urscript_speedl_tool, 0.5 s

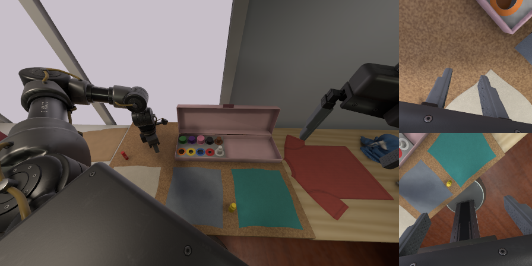R 255 185 143, 0 100 0, 87 0 -50, 110. L -231 565 424, 0 100 0, 48 0 -88, 40. Base. Head 30 47. Camera 1465, 0 73 68, 100 0 0

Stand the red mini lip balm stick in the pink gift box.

speedl(in_tool([0.000, 0.000, 0.000, 0.00, 0.00, 0.00]), a=5) # right
rq_move(0) # right
speedl(in_tool([-0.182, -0.086, 0.003, 0.00, 0.00, 0.00]), a=5) # left
rq_move(163) # left
set_base([0.000, 0.000, 0.000])
set_head([0.00, 0.00])
